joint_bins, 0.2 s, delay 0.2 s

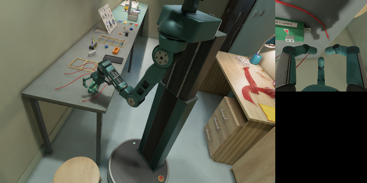R joints 70 12 109 -13 -94 -95, 272 -409 881, 54 -19 -82, 75 55 37, 26, tips 0 -21 137, 18 11 137, -18 11 136. Torso joints 683. Base. Camera 619 427 1620, -54 -56 -62, -79 58 16

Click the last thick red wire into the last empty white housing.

113 136 115 115 131 99 46 128 128 128 128 128 128 128 128 128 128 128 128 128
